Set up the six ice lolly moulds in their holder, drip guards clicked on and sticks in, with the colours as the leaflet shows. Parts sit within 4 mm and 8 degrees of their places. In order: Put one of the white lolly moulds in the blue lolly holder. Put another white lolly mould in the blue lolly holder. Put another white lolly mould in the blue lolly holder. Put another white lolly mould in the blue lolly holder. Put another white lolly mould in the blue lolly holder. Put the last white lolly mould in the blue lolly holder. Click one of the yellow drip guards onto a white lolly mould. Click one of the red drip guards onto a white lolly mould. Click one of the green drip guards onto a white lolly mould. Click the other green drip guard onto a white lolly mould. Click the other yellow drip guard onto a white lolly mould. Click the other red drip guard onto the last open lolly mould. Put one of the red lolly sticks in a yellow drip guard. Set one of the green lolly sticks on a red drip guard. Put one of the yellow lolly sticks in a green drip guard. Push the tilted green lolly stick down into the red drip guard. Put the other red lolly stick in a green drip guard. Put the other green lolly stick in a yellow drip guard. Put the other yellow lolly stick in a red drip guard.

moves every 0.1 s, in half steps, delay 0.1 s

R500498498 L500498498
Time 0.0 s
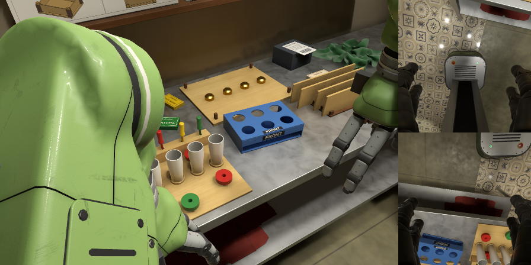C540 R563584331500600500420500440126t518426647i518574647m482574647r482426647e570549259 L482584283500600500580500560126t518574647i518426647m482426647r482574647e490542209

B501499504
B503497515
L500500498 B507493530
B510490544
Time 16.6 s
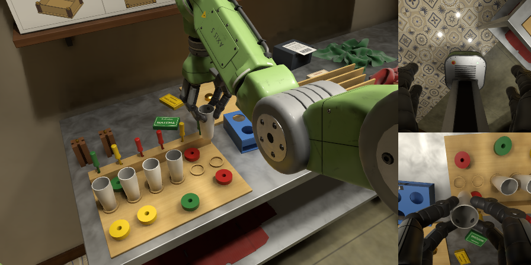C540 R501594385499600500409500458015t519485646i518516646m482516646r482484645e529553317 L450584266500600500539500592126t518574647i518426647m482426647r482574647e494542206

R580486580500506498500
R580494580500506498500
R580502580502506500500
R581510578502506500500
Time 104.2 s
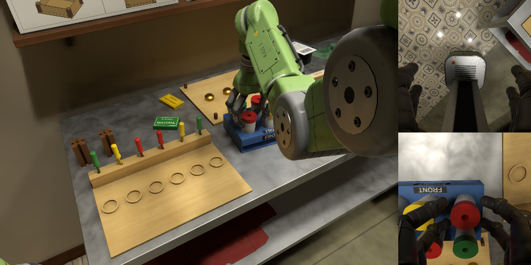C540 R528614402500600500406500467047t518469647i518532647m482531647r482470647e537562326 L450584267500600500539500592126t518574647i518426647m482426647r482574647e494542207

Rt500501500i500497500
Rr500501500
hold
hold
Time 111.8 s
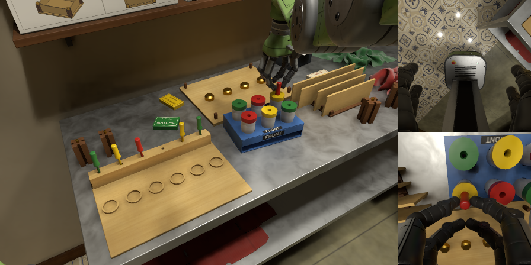C540 R551606432500600500405500468012t518487647i518515647m482509644r482493644e546536355 L450584266500600500539500592126t518574647i518426647m482426647r482574647e494543206

R500498498t500494500i500506500m500507501r500492501
Rt500493500i500507500m500509502r500488502
Ri500504500m500509502r500489502
hold
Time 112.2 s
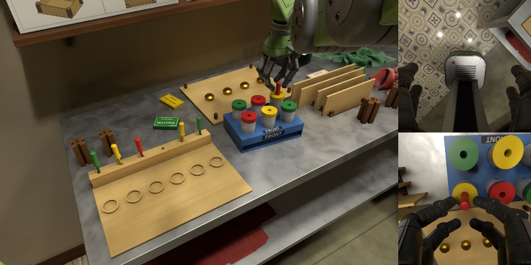C540 R551606432500600500405500468025t518480647i518521647m482516646r482484645e546536355 L450584266500600500539500592126t518574647i518426647m482426647r482574647e494543206

R501480496r500496501
R501456496500498500500
R480444487m500501500
R454446474500496500500t500501500i500499500m500500501r500501500
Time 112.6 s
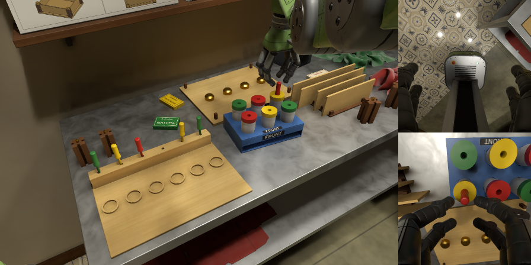C540 R550600432500600500406500467026t518479647i518521647m482520646r482479647e546536354 L450584266500600500539500592126t518574647i518426647m482426647r482574647e494543206

R429462464500494500500m500499500r500501500
R413478460500494500500m500499500
R406492456498494500500
R406496454498494500500
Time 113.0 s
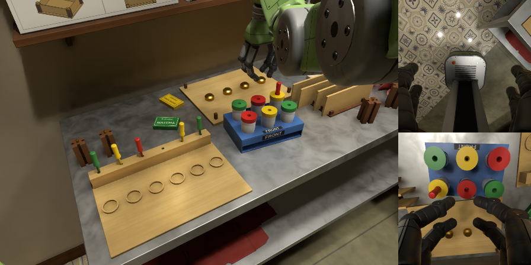C540 R534593425500600501407500463025t518480647i518521647m482520647r482480647e540542348 L450584266500600500539500592126t518574647i518426647m482426647r482574647e494543206

R408498455498494500500
R408500455498494500500
R408504457500494502500
R408508457500494502500
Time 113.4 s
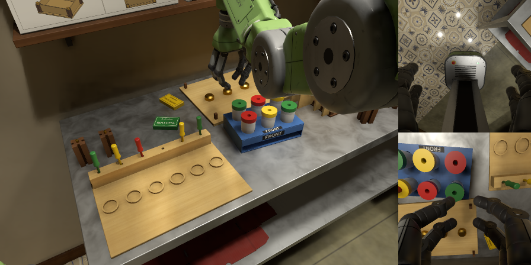C540 R514594416501600500409501459025t518480647i518520647m482520647r482480647e531546342 L450584266500600500539500592126t518574647i518426647m482426647r482574647e494543206

R410518457498494500500
R415530460498494500500
R436538469500496502500
R463542480
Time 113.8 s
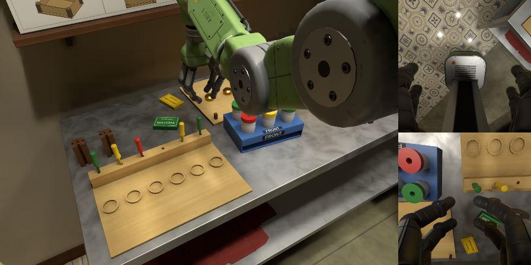C540 R495599408501600500411501455025t518480647i518520647m482520647r482480647e523549337 L450584266500600500539500592126t518574647i518426647m482426647r482574647e494543206

R485530490502498502500
hold
hold
R502498498500500500500
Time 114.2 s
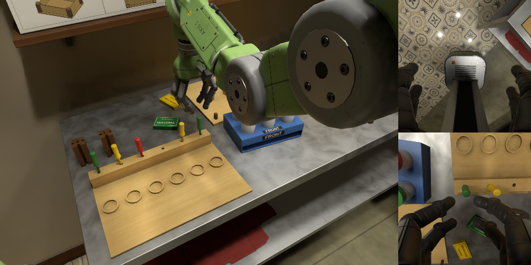C540 R492604406500600500411500454025t518480647i518520647m482520647r482480647e521551335 L450584266500600500539500592126t518574647i518426647m482426647r482574647e494543206

hold
hold
R501510494
R500530490
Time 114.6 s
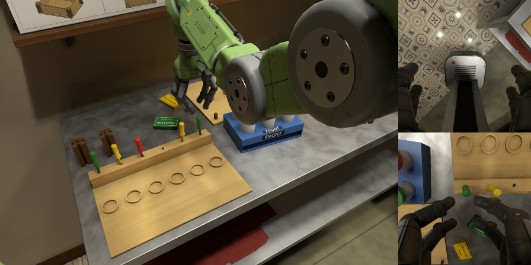C540 R492605406500600500411500454025t518480647i518520647m482520647r482480647e521551335 L450584266500600500539500592126t518574647i518426647m482426647r482574647e494543206

R499540492
R501536494t500502500i500499500m500499500r500501500
R500522498t500506500i500495500m500495500r500505500
R500510498
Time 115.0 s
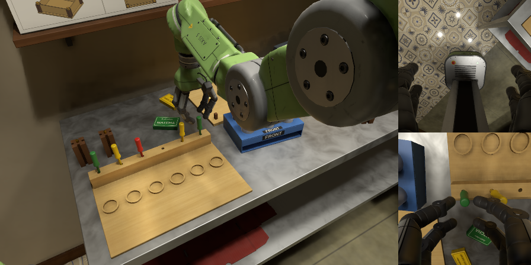C540 R492613405500600500411500454023t518481647i518520647m482519647r482480647e521553334 L450584266500600500539500592126t518574647i518426647m482426647r482574647e494543206

R500502498t500506500i500495500m500495500r500505500
R503500496t500505500i500495500m500495500r500505500
Rt500501500i500497500m500498500r500502500
Rt500507497i500490496m500491496r500509496
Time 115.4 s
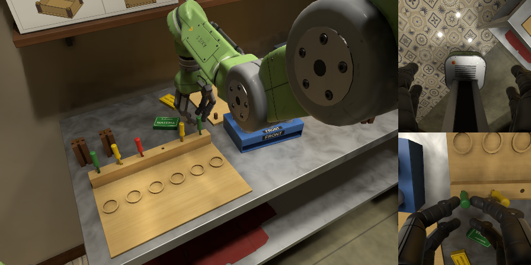C540 R491614405500600500411500454011t518487647i518515647m482513647r482487647e521553334 L450584266500600500539500592126t518574647i518426647m482426647r482574647e494543206

R501480496t500513494i500482492m500483492r500517492
R501454496500502500500t500514493i500481491m500483492r500517492
R504424499500504500500
R510402502500506500500t500512495i500482493m500490496r500510496
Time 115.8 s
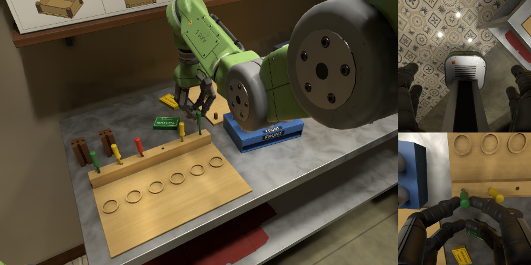C540 R492608405500600500411500455008t518489646i518513646m482506643r482494643e521553334 L450584266500600500539500592126t518574647i518426647m482426647r482574647e494543206

R529400511500506500500
R551412522498506500500i500483493
R574436532498506500500t500511495i500484493m500491496r500509496
R589458539498506500500t500510496i500486494m500493497r500507497
